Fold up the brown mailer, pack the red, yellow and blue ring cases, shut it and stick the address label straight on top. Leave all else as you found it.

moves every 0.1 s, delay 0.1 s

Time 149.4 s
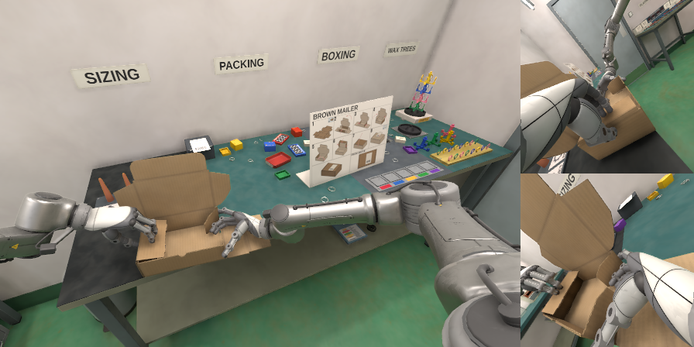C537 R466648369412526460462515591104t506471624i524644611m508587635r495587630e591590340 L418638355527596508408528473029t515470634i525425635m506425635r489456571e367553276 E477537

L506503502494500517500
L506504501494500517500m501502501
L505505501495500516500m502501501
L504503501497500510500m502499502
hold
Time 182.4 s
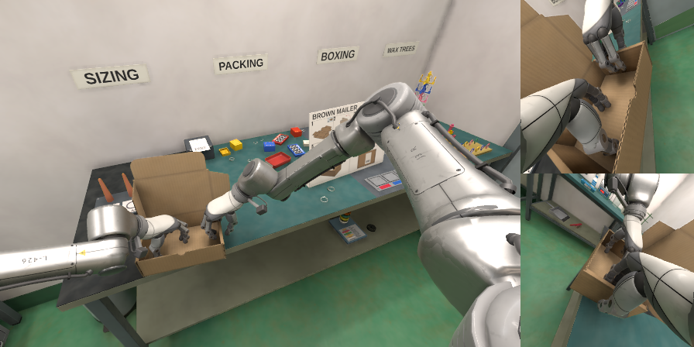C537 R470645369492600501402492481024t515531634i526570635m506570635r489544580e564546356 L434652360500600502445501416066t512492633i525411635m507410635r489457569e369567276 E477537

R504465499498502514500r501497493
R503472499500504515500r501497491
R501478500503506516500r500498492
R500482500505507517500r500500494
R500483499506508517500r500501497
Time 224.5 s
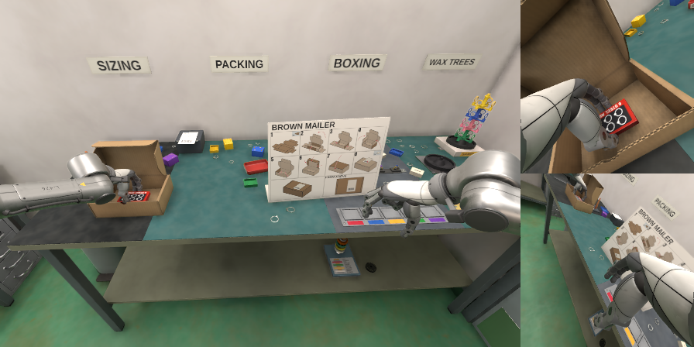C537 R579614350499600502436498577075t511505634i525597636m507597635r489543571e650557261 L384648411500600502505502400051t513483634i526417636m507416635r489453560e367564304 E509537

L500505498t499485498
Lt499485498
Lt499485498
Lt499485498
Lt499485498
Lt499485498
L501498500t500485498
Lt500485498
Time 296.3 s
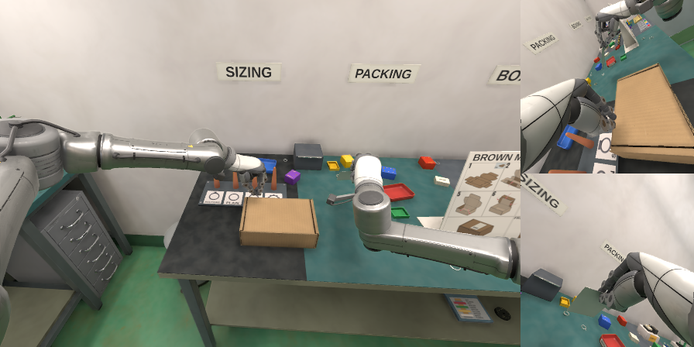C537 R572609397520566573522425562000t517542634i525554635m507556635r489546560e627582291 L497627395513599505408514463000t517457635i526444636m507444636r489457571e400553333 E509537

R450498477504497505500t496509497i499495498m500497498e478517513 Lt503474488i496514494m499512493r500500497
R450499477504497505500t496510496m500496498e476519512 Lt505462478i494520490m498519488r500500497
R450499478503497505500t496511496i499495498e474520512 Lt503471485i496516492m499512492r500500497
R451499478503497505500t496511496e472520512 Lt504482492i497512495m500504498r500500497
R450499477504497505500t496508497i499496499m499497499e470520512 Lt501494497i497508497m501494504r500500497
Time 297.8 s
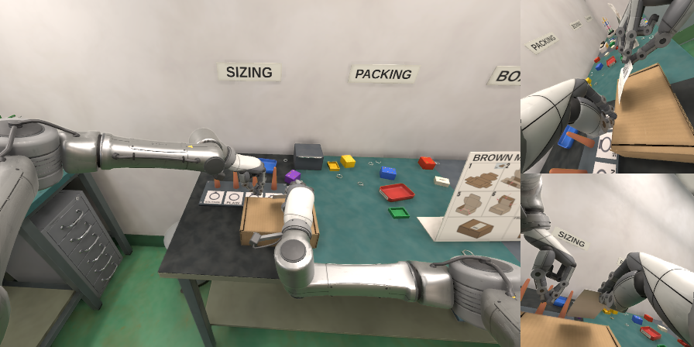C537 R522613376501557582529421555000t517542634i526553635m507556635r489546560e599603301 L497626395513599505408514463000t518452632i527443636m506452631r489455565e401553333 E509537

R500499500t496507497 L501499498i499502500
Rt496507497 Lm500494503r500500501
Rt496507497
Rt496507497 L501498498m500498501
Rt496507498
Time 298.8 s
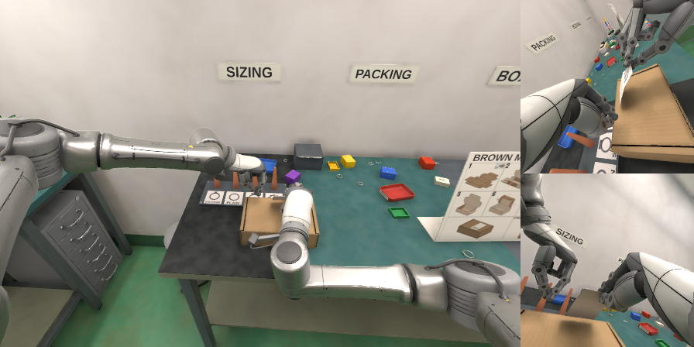C537 R522616376503557582532422554000t517542634i526553635m507556636r489546560e597605301 L497626395513599505408514463000t519450631i529448635m508449633r489455564e401553333 E509537

R500513497t497507498 Lt500502500i497499501m498498502r500499497
R501514494t497507498e497506497 Lt499505501i498499500m500496502
R501514492t497507498e499504497 Lr500500499
R501514492t497507497 Lm500497501r500501502
R500513492t497507497 Lr500501503
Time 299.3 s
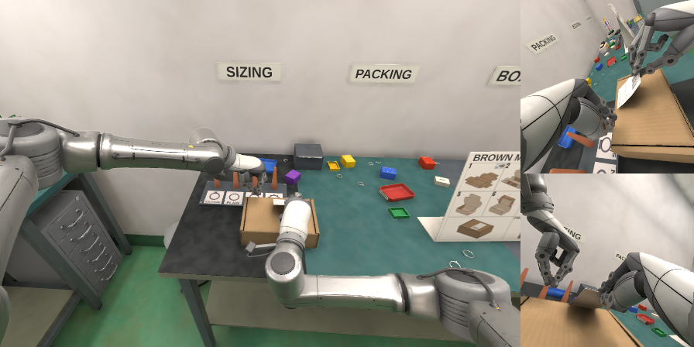C537 R522623374505557582535422552000t517542634i526553635m507555636r489546560e595610299 L497626395513599505408514463000t518456632i526447635m506446634r489454561e401553333 E509537

R500514491t497507498 Lr500501503
R500514491t497507498 Lm501500500r500501502
R500514491t497507498 Lt500499499
R500514492t497507497 Lr500500501
R500512493t497507498e498504497
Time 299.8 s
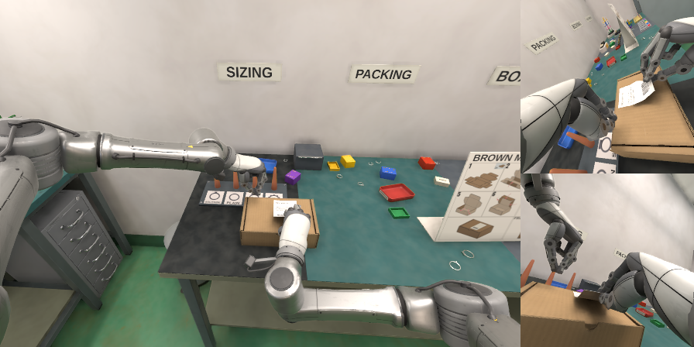C537 R521631370505557582535422552000t517542634i526553635m507556636r489546560e594614295 L497626395513599505408514463000t518456632i526447635m506446634r489455564e401553333 E509537

R501508496t497507498 Lt500499500
R501503498t497508498
Rt497508498m499496498
Rt497508497
Rt497509497 L504500498m500501500
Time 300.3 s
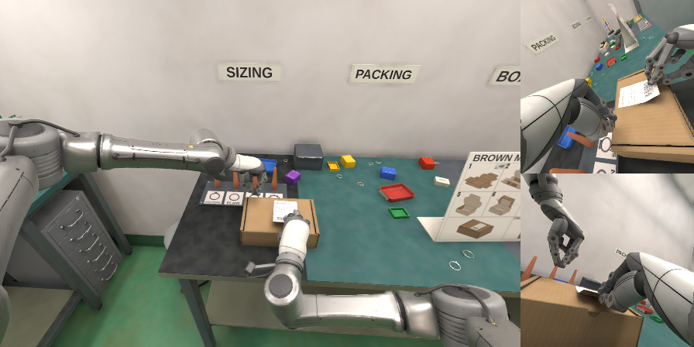C537 R521634369505557582535422552000t517541634i526553635m507557636r489546560e594615294 L497626395513599505408514463000t518457632i526447635m507446634r489455565e401553333 E509537

R501499499t497509497m500495497 L518503495e513503506
R501499498500499500500t497509497e500501500 L532506492e522506510
R501499498500498500500t496509497e504497500 L540508490i501497501e527510511
R501499498500497500500t496509497 L540508490e527515510
Rt496510497 L538511491e529518510
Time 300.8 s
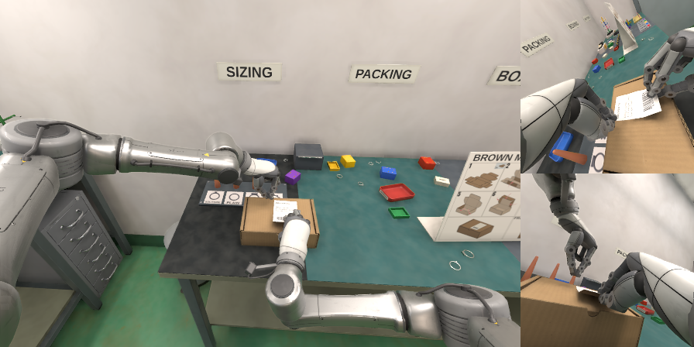C537 R521634368504558582534422553000t517541634i526553635m507556635r489546560e595615294 L510629393512599505408513463000t518457632i526447635m507446635r489455565e408555336 E509537

R501499498t497512496i499497499m499494497 L533515493e526519507
R501499498500499500500t497512496 L520516496i500499500e518517504
Rt496512496 L507513496e508513501
R500499498t496512496 L500509494e502510500
Rt496511496 L499507490t502490497i499503498m500504498r500500501e499508499
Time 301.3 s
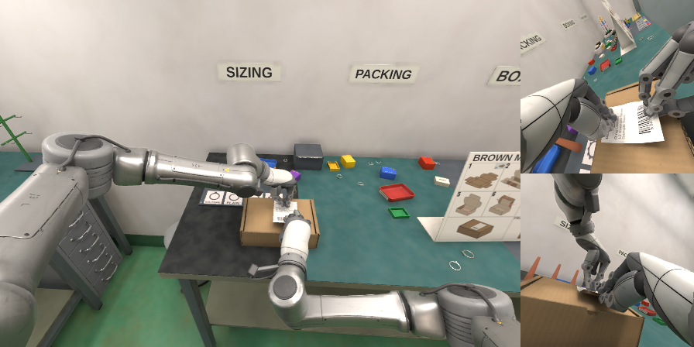C537 R521634368503557582533422554000t517542634i526553635m507556635r489546560e596614294 L521636391513599506408514463000t518456632i526447635m507447634r489455565e417562339 E509537

Rt496511496 L499508488t505476490i497511495m499511494e497509498
Rt496511496 L499508488t508463480i494518490m498517489r500500498e497508498
Rt496511496 Lm498515490
Rt496511496 L499507496r500499497
Rt496511496 L499508498m500504497r500499497
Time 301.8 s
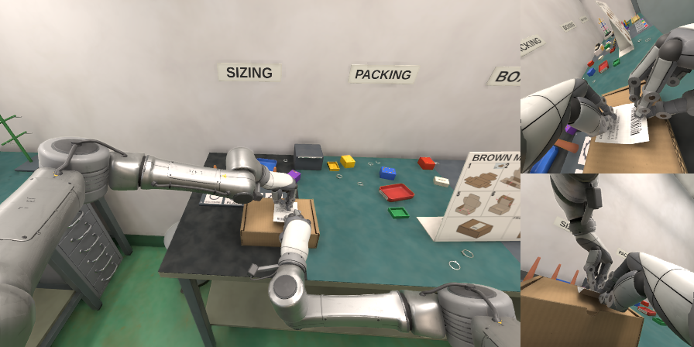C537 R522634369503557582533422554000t517542634i526553635m507556635r489546560e596614295 L521636387514599506408515463000t519447630i526443636m505461625r489455563e415564339 E509537

Rt496511496 Lt506471482i494522489m500501500
Rt496511496 L499508499500499501500r500499498
R501499499t496511496 Lt504470483i493523489
R502499499t495511496 Lt504470482
R503499499t495511496 Lt506475485i494521490m500500501r500499498
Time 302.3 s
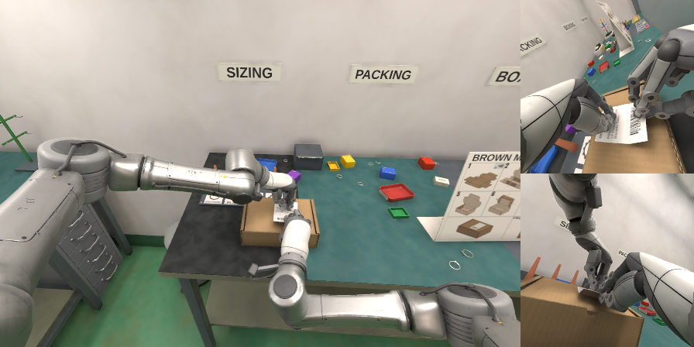C537 R522634369502557582532422554000t517542634i526553635m507556635r489546560e597614295 L521636388514599506408515463000t520445630i528443636m505460626r489453560e415565338 E509537

R504499499t495511496 Lt504483490i495516493m500497502
Rt495511496 Lt502491495i496511496m501494504r500499498
Rt495511496 Lt500500498i497507498m501491505r500499498
R501500500t495511496 Lt498509501i497501500m501489506r500499498
Rt495511496 Lt499508501i498500500r500500501
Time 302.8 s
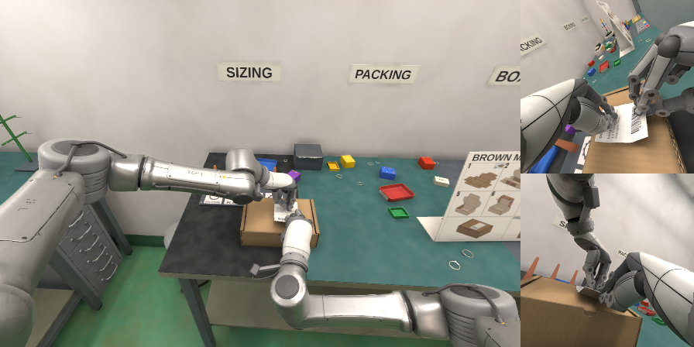C537 R522633369502557582533422554000t517542634i526553635m507557635r489546560e597614294 L521636387514599506408515463000t519448630i529444636m506455630r489453558e415565338 E509537

Rt495511496 Lt499507501r500501504
Rt495511496 Lr500502505
Rt495511496 Lr500502505
R501500500t495511496
Rt495511496 Lm500494503r500501502
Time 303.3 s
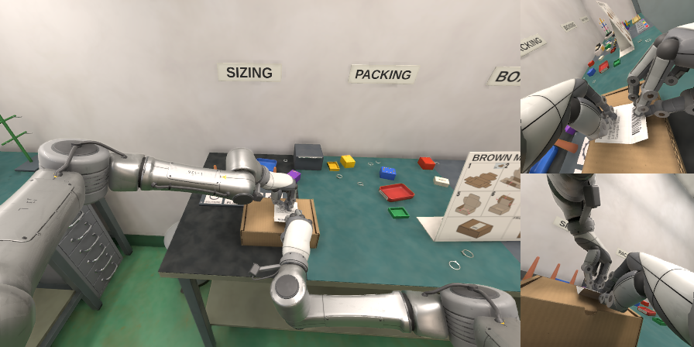C537 R522634369502557582532422554000t517542634i526553635m507557636r489546560e597614294 L521636387514599506408515463000t519452630i528444636m506452631r489455563e415565338 E509537

R501500500t495511496
Rt495511496 Lm500494503
Rt496511496 Lr500500501
R501497501500501501500t498505499i500499500m500497499
R500492504500502501500t500499500i500501500m500501500
R500488506500503500500
R499487506500503500500m500501500
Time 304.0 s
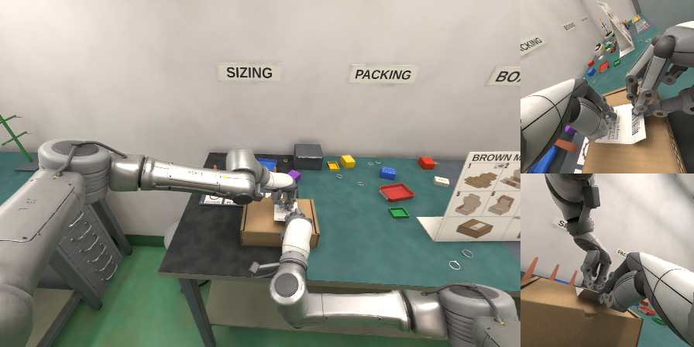C537 R522632370503558582534422553000t517541634i526552635m507557636r489546560e596614295 L521636387514599506408515463000t518452630i527444636m506449632r489455565e415565338 E509537

R498490503t500501499i501505502m500502500
R498493500501501500500t500502499i502509503m500502500
Rt500500499i501510502m500506500r500499501
Rt500497498i500513500m500509500r500498505
Rt499494498i500514500m500511500r500497507
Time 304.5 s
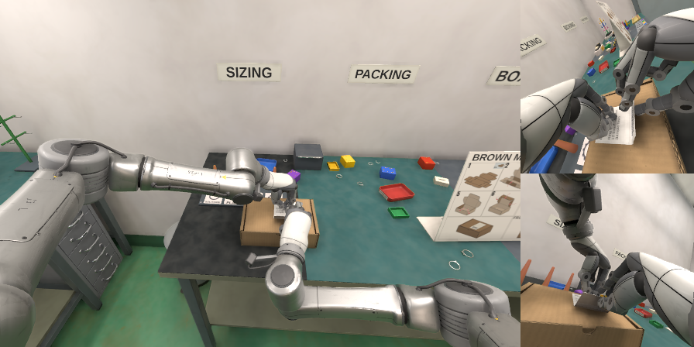C537 R522629371506557582535422552010t516533635i526557637m507560636r489546561e594614296 L521636387514599506408515463000t518453630i527445636m506449633r489455565e415565338 E509537

Rt499491498i500515500m500511500r500498507
Rt498488498i500514499m500511500r500499506
R498499498t498487498i500511499m500510500r500500504
R498499496498499501500t498489498m500507500e501497502
R497500493495499501500t499493499
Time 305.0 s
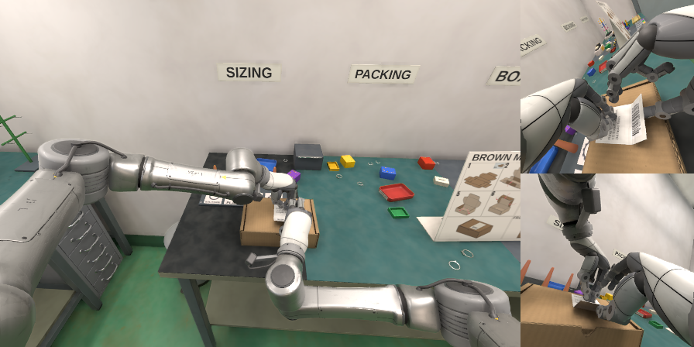C537 R523629371507557582535422552043t513518633i525576636m507577635r489543570e594613296 L521636387514599506408515463000t518453630i527445636m506449633r489455565e415565338 E509537

R497499490493499501500
R497498487492500501500t500499500
R498498485492500501500
R498499485492500501500t500501501
R500500492494500500500t501505502 Li500501500m501499501
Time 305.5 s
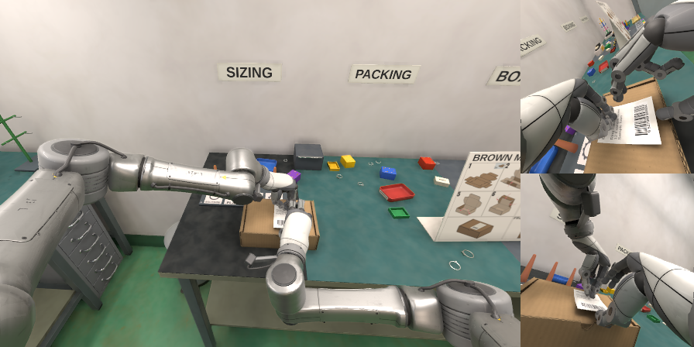C537 R522629367506565575536428560052t512512632i526580636m507581635r489543571e595614296 L521636387514599506408515463000t518453630i527444636m506448633r489455565e415565338 E509537

R500500497t501507502
Rt501507501
Lt500501501
Li499500500
R499495487499500500500 L499506493i499501500
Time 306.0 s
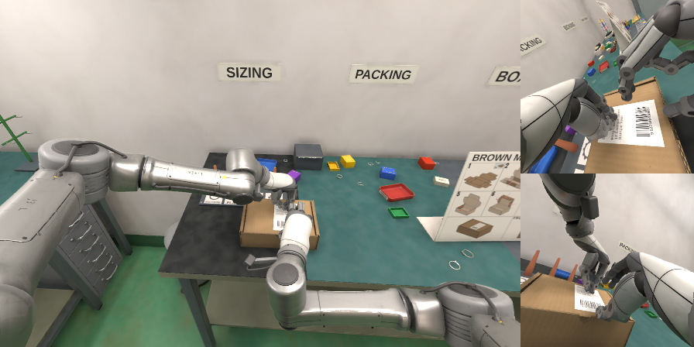C537 R522630365505569572536431563044t514520634i526580636m507581635r489543571e596614295 L521636387514599506408515463000t518454631i528445636m507448633r489455565e415565338 E509537

R496487466497501500500e495513490 L499505484499501501500
R499484461496498498500e501517482 L500504480499502501500t503485494i497509496m499506497
R507486473496491495500e518509480 L499504481t506470485i495517492m498513492r500500499
R515489486497486492500e534493485 L499503485t507465481i494519490m498515490r500499497
R519491491497484491500 L499503488t507465480i496520489
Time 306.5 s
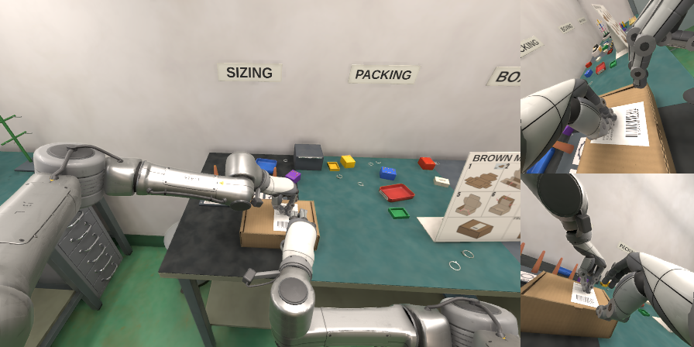C537 R522625352504573569530434568044t514521634i526580636m507581635r489543571e598619289 L521636381513599505408514464000t518453631i524445636m506450632r489455565e413567337 E509537

R518491493497483490500 L499503489t508464480i501522488r500499497
R518491493497483490500 L499504488t507468482i497525488m499506497r500499498
R527491496496484493500 L499504486t506471483m500502500r500499498
R542491501495486496500e561449474 L498504483i494526488
R554491504495487499500e565439463 L498504482t503472483i493526488
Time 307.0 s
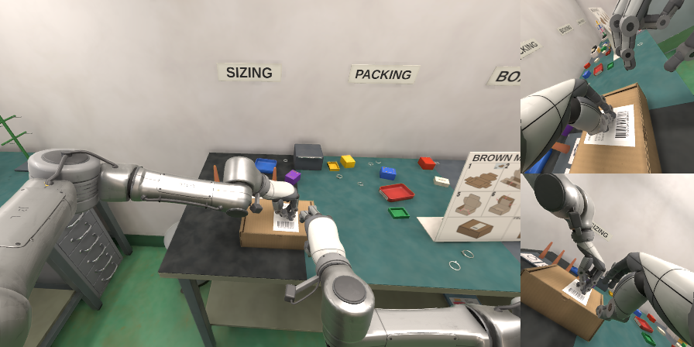C537 R532621349497577564498436577044t514521634i526580636m507581635r489543571e621605283 L521636376513599506408515464000t520445630i527440637m505460627r489454561e410569336 E509537

R558492505495488500500e559438455 L498503482t502476486i493524489m500500499
R544493504496491500500e540453463 L498503486t502477487i494523490m500499500
R521495502 L498503492t503486493i495518493m500496503r500499498
R504499501500499500500 L498496497t502490494i495515494m501495503
L497484498t501497497i497511496m501493504r500499498
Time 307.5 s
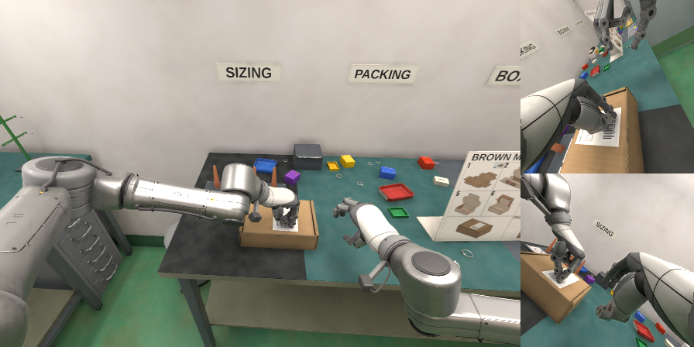C537 R553617351488581557483441579044t514521634i526580636m507581635r489543571e644580267 L520636370513599506408514464000t520445630i528441637m505459627r489453560e407572334 E509537

L497480499t500503500i496507498m501492505r500499498
L498487498t499508502i497503500m501490506r500499499
R499499498 Lr500501502
R499499499 Li499504499r500502504
Lr500502505
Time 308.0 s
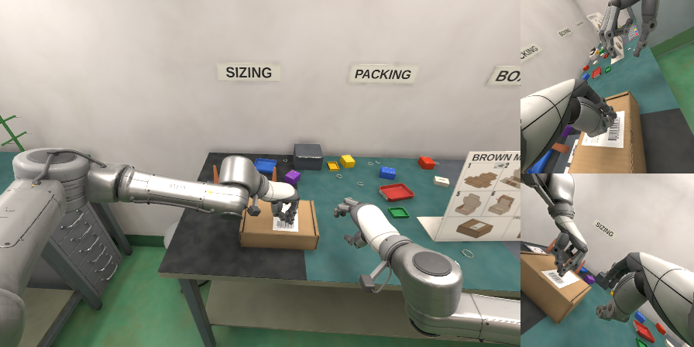C537 R554617351488581558483441579044t514521634i526580636m507581635r489543571e644580266 L519631369513599505408514464000t519450631i527442637m506453632r489453558e406567335 E509537

Lr500502504
L499499499t499503500i499502499r500501503
R498499498 L498499500m500494503
hold
Lt499503501r500500501
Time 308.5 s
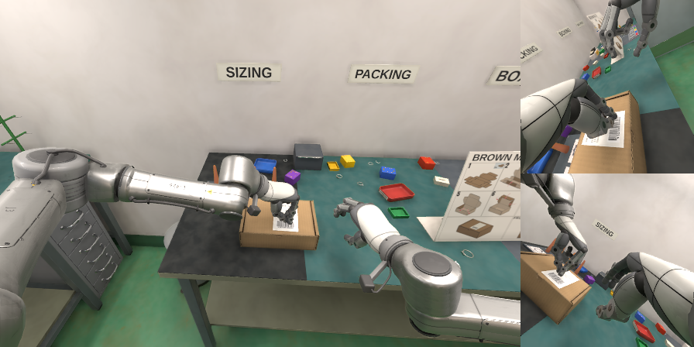C537 R554617351488581558483441579044t514521634i526580636m507581635r489543571e644580266 L519631369513599505408514464000t518452631i527444636m506452632r489455564e406567334 E509537

R499499499
Lt500502500i500499500
L496498499500499500500t500503500i501498501m500494503
L480494501500497501500t499508501i502493502m500489503r500500502
L462489504500494502500t497516502i502485503m500482503r500501504
L453486505499492502500t497519501i501481501m500480501r500501505
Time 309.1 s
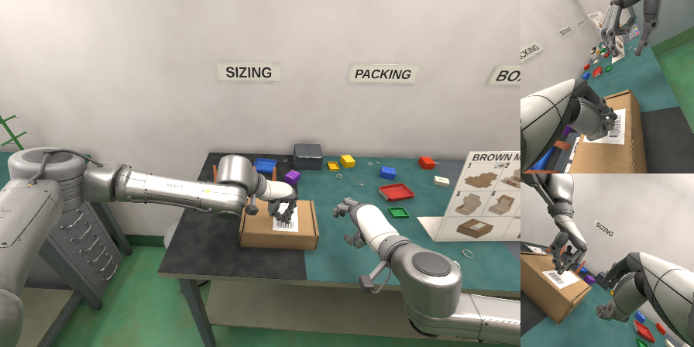C537 R553617351488581557483441579044t514521634i526580636m507581635r489543571e644581266 L516630370512599505408513462000t518456631i527444636m506445635r489455566e403566333 E509537

L453487505498492502500t498514501i499485500r500501504e468479484
L454487505498492502500i499490499e470478483
L455487505499492502500i499497498e473480483
L455487505499493503500t500500501m501500500
L459488504499493503500t500499501i499501499
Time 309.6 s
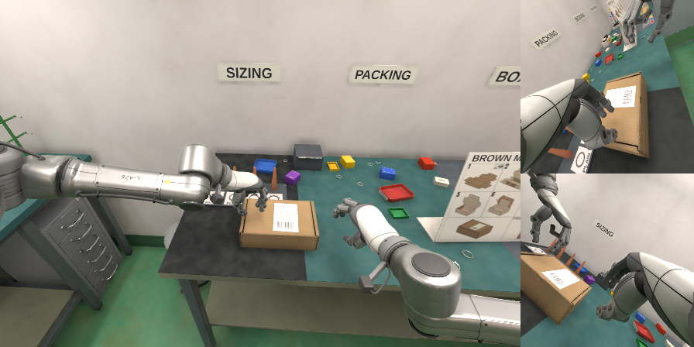C537 R553618351488581558483441579044t514521634i526580636m507581635r489543571e644581266 L492624373508600505414510449033t515474633i527424637m506426636r489457571e386557324 E509537

L474491502
L491497500i499500500
Lt500499500
Li499501499
hold
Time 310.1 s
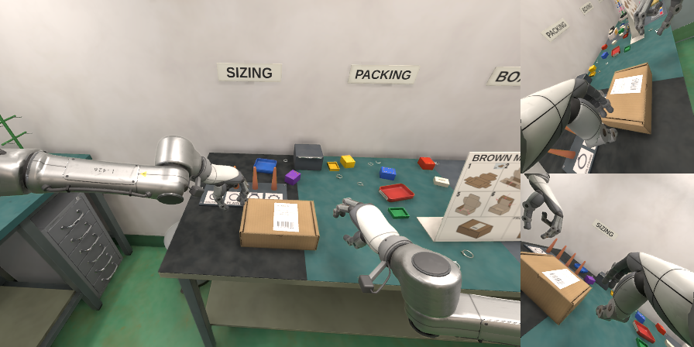C537 R553617351488581557483441579044t514521634i526580636m507581635r489543571e644581266 L481620375506600504417507444032t515473634i526425636m507426636r489457571e380552319 E509537

hold
L500499498
hold
hold
hold
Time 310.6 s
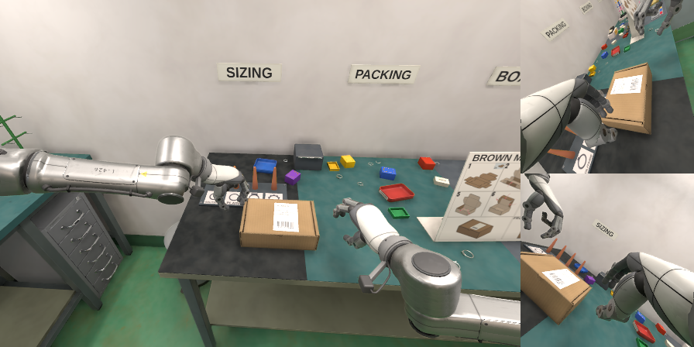C537 R553617351488581557483441579044t514521634i526580636m507581635r489543571e644581266 L481620375505600504417507444031t515473634i525426635m507426636r489457571e380552319 E509537

hold
hold
hold
hold
hold
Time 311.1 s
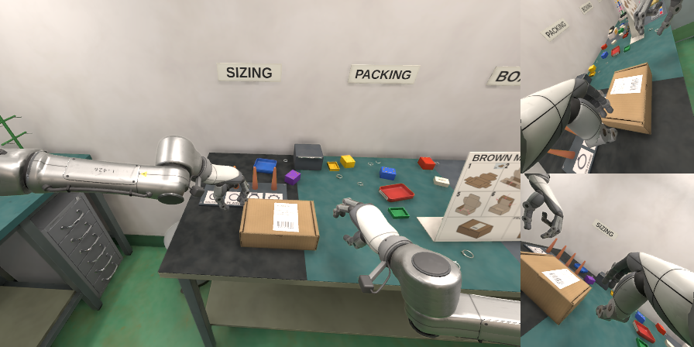C537 R553617351488581557483441579044t514521634i526580636m507581635r489543571e644581266 L481620375505600504417507444031t515473634i525426635m507426636r489457571e380552319 E509537

done
